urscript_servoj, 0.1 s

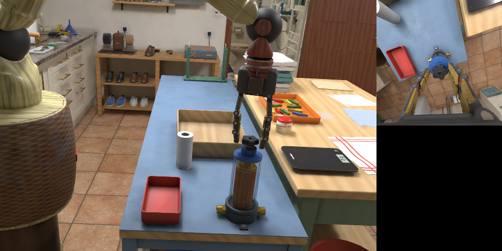R joints 30 34 22 66 0 58 92, 646 -362 246, 0 -1 -100, 85 -53 1, 54. Torso joints 302. Base. Camera 241 -1096 597, 28 88 -37, 96 -28 5
servoj([0.5317, 0.5893, 0.3851, 1.1516, -0.0058, 1.0048, 1.6010])
rq_move(151)
set_torso([0.302])
set_base([0.000, 0.000, 0.0000])

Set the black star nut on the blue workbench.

servoj([0.5309, 0.5930, 0.3836, 1.1473, -0.0076, 1.0115, 2.0826])
